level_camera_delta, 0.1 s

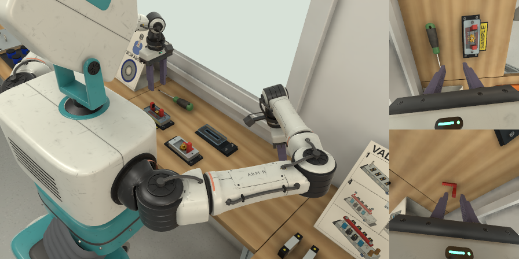R 333 773 738, 31 95 -3, 9 0 100, 36. L -111 751 1110, 0 100 0, -67 0 -74, 52. Base. Camera 844, 4 66 75, 100 -6 0

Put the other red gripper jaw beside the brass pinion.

R504515500501499503500 L500500500 B500500500
